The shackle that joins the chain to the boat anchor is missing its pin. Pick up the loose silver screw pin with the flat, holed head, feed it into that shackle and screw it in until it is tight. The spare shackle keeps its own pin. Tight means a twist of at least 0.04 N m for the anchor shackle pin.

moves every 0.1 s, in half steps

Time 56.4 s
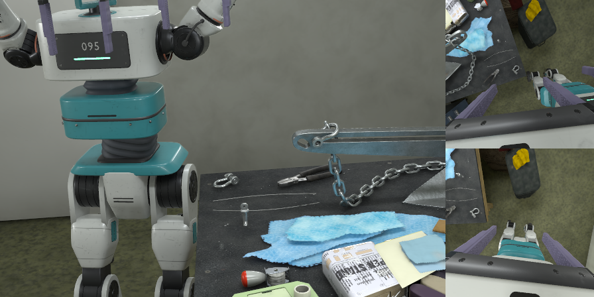C519 R412567630500600500402500518128e344513658 L482555617500600500402500518128e522514675

L500500500500500500480
L502502496500498500500
L503506490500494500461e506506489
L507514479500486500500e510512478
L514524467500478500460e512516470
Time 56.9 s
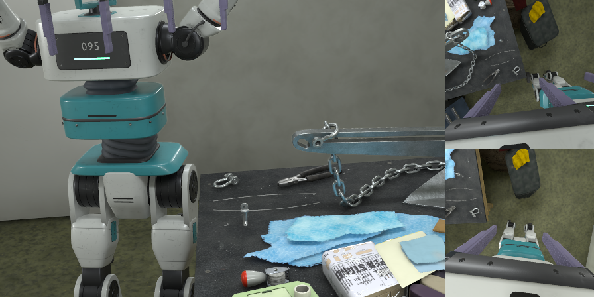C519 R412567630500600500402500518128e344514658 L483557614500600500401500511096e523515673

L518532455500470500463e508512470
L519536449500466500462
L520538447500464500500
L520540447500464500480
L520542447498464499500
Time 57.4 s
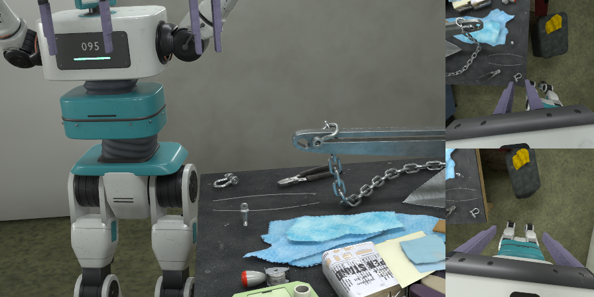C519 R412567630500600499402500518128e344513658 L489568600500600501403500478031e523517665

L519544449498464499500
L518544451498464499500e500510470
L518546451497464501500e508520465
L517548452499464502500e504518468
L518548455500464500500
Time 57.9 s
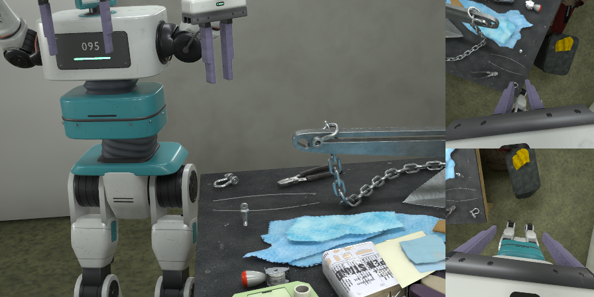C519 R413567630499600499402500518128e344513658 L494581586500600501416500445031e522520656

L516548454498464499500e497514469
L515550456498464499500e505524466
L516554459498464499500e502522467
L517556461500464500500
L513556464499464502500
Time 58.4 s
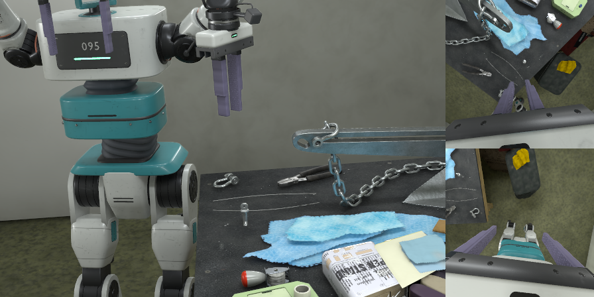C519 R412567630500600499402500518128e344513658 L498595575500600501440501420031e521525647

L513558464497464501500
L512560466498464499500
L510560469498464499500
L510562474500464500500e504530472
L508562477500464500500e506534473
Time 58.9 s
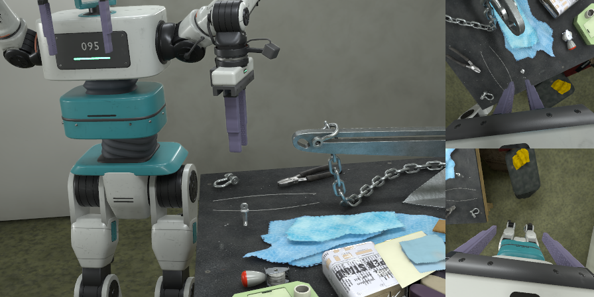C519 R412567630500600499402500518128e344513657 L501612567500600501471501404031e520530638

L509566480497464501500
L507566483497464501500
L504564489500468500500
L503558490500474500500
L501548494498482499500
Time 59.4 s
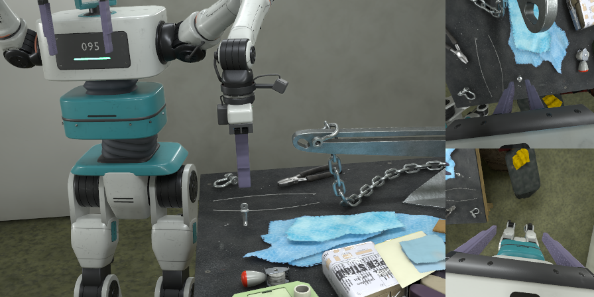C519 R412567629500600500402500518128e344513658 L503630563500600500501500400031e518536632

L501534498
L500520500
hold
L500502500
hold
L500500500500500500497
L501504503500500500496
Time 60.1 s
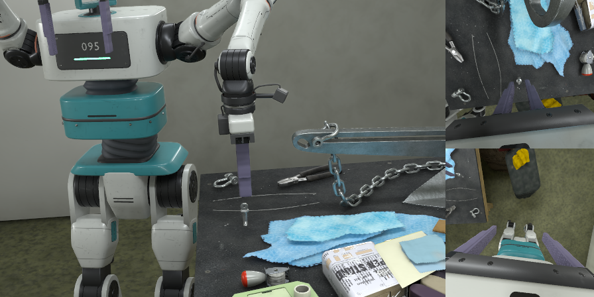C519 R412567630500600500402500518128e344514658 L503633563500600500502500400031e518538631

L501510503
L501522503
L501534503502500501500
L500534500502500501497
L500528500
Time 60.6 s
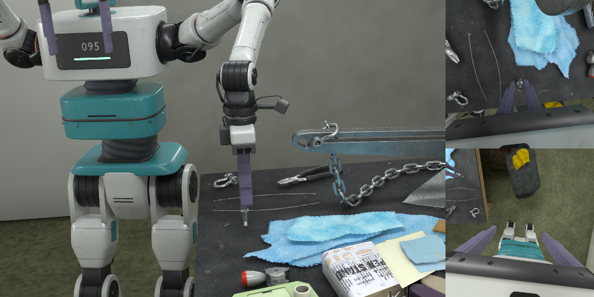C519 R412567630500600500402500518128e344514658 L503640563500600501502501400024e518541629

L500518500499500502497
L500512500
hold
hold
L500500500500500500497
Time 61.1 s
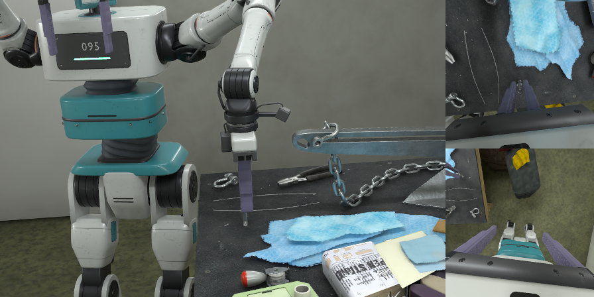C519 R412567630500600500402500518128e344514658 L503643563499600500502500400021e519542629

hold
L500500500500500500497
hold
L500498500500500500497
hold
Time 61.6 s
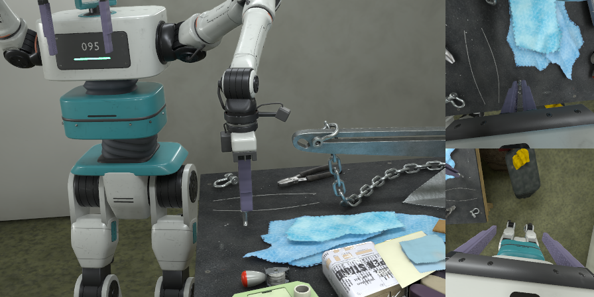C519 R412567630500600500402500518128e344514658 L503643563499600500502500400012e519542629

L500500500500500500497
hold
L500500500500500500497
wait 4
L500500500500500500508
hold
hold
hold
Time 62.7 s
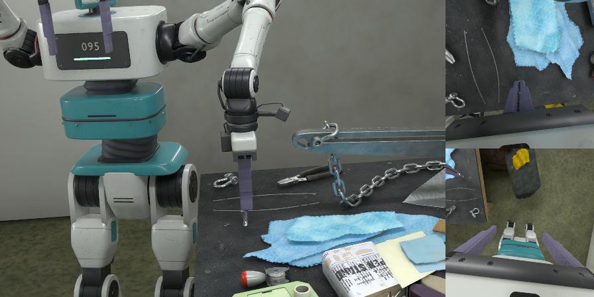C519 R412567630500600500402500518128e344514658 L503643563499600500502500400005e519542629

hold
L500492500501502498500
L500482500499504497500
L502472501499512497500
L504466502500522496500
L506460501502530492500
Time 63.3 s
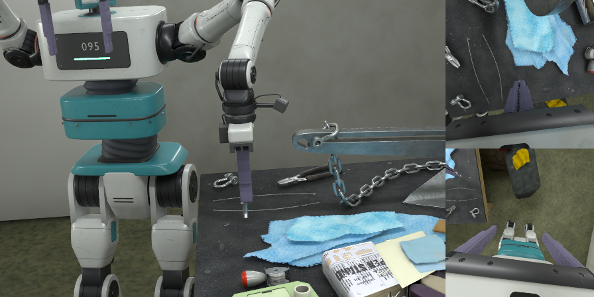C519 R412567630500600500402500518128e344514658 L503637564502600500493500400005e519539630

L508458502502532492500
L511456501502534492500
L512456502500534491500
L513456501500534491500
L515458502502534492500
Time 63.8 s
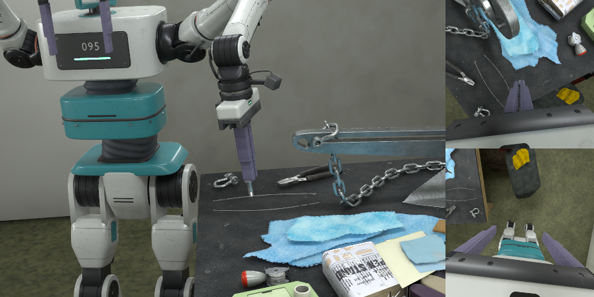C519 R412567630500600500402500518128e344514657 L506625564510600499462503408005e519535633

L517458502502534492500
L521458503500532491500
L521460503500532491500
L521462503502534492500
L522462501502534492500
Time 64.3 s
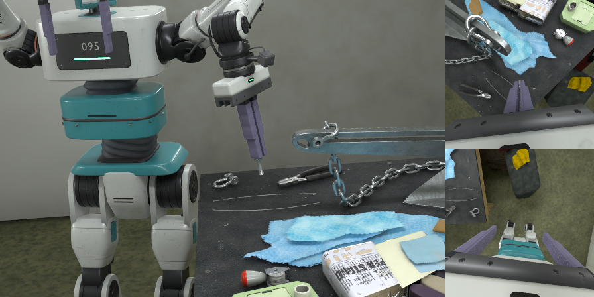C519 R412567630500600500402500518128e344514657 L512614565517599496434508425005e521532638

L525460500500534491500
L527462501500534491500
L527464501502534492500
L530464500502532492500
L529464498500532491500
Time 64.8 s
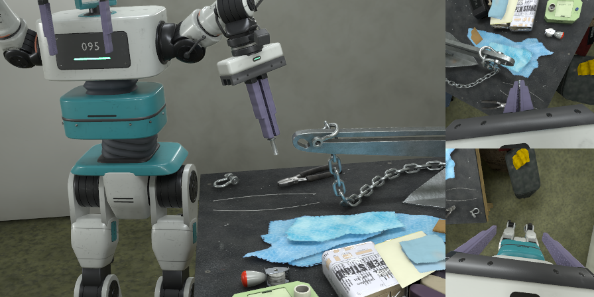C519 R412567630500600500402500518128e344514657 L519603565522597491415514450005e524530643

L530466499500534491500
L531468497500534491500
L532468492500534491500
L532470488502532492500
L529476484502530492500
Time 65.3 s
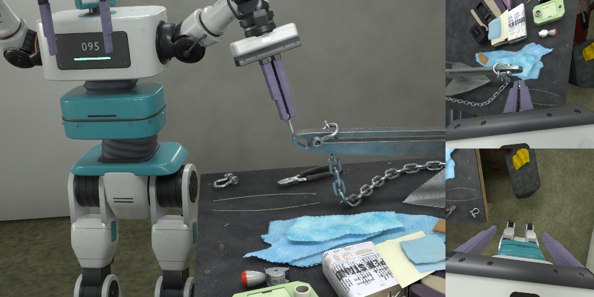C519 R412567630500600500402500518128e344514657 L528594563525595484404522480005e527530648

L522482480500526491500
L513490480500516496500
L507496483
L503500490498500499500
hold
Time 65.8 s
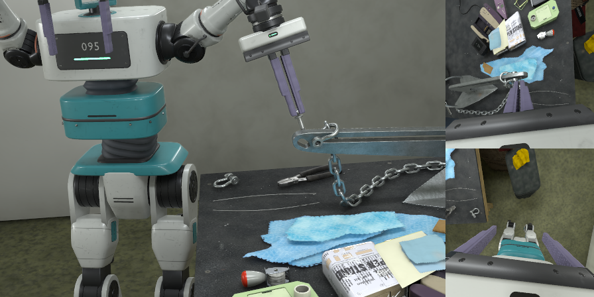C519 R412567629500600500402500518128e344514658 L531592559526595481404525492005e526531646

hold
L500498496
L499498490
L499496486
L499496481500502500500
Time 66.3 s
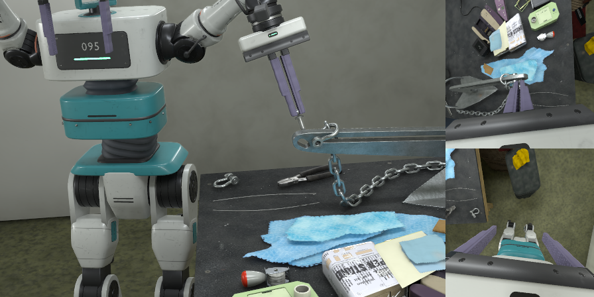C519 R412567630500600500402500518128e344514658 L531591557526594481404525492005e525531644

L499494477
L500494475
L503498474
L501500473
L502502476
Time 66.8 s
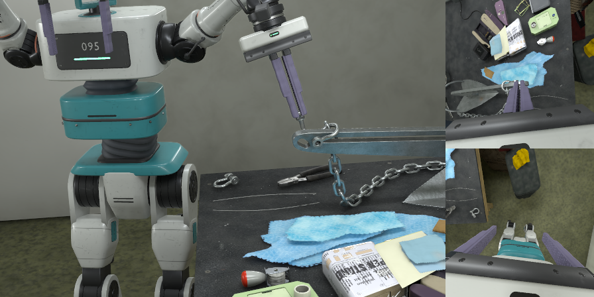C519 R412567630500600499402500518128e344514658 L531590550526595481403525493005e520531638

L502506476
L504510477
L506512476e495518479
L506514481e501520482
L507520483e502518485
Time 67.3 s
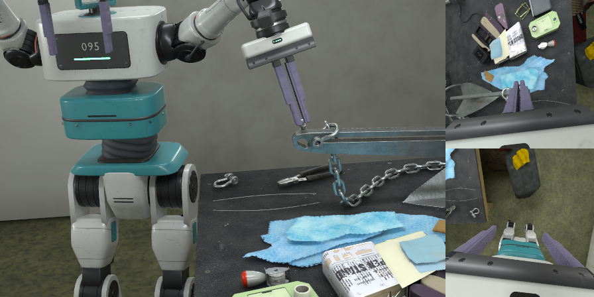C519 R412567630500600499402500518128e344514658 L532593545526595481403525493005e518535633

L508522486
L508522490
L506522494
L506522497
L505518498
